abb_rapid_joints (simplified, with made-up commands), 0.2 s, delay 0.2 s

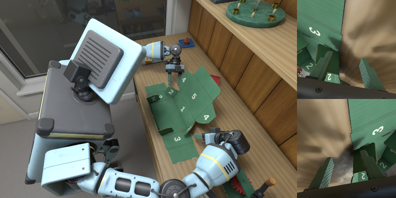R joints 117 32 -76 58 -60 91 -57, 621 -177 54, -22 62 -75, -96 0 28, 55. L joints 117 35 -76 58 -59 92 -58, 619 198 52, -22 -62 -75, 96 1 -29, 55. Torso joints 298. Base. Camera 294 -489 816, 14 62 -77, 97 -26 -4
T_ROB_R: MoveAbsJ [117.2,32.3,-75.8,57.9,-59.5,91.5,-57.4], v10, fine, tool0;
T_ROB_R: g_MoveTo 55.3;
T_ROB_L: MoveAbsJ [116.8,34.7,-75.7,58.2,-59.0,92.1,-58.1], v10, fine, tool0;
T_ROB_L: g_MoveTo 55.4;
Set_torso [298.5];
Set_base [0.0,0.0,0.0];

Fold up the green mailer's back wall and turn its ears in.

T_ROB_R: MoveAbsJ [116.6,23.7,-76.9,44.4,-54.4,102.1,-53.3], v300, fine, tool0;
T_ROB_L: MoveAbsJ [115.1,28.0,-76.0,47.4,-52.8,100.8,-52.9], v300, fine, tool0;
Set_base [0.1,0.1,0.0];
